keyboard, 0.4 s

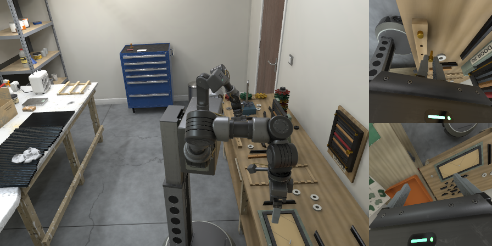R 266 722 682, 0 100 0, 22 0 98, 110. L 375 1140 1832, 11 87 -47, 97 -20 -13, 12. Base. Camera 2001, -2 49 87, 100 5 0

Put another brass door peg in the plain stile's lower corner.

L> d25 r8 w5 i5 e8 l13 x12
